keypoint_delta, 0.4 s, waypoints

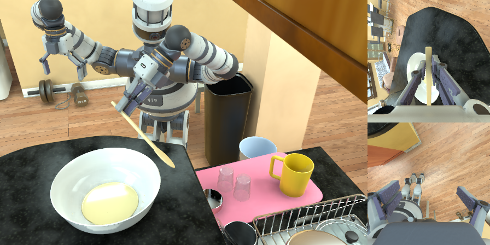R -404 563 1064, 0 100 0, -98 0 22, 120. L -159 508 786, -63 70 -34, 44 68 58, 13. Camera 830, 0 58 81, 100 0 0

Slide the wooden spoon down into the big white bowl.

R500500500504500499495500501 L456535474474472490486486509
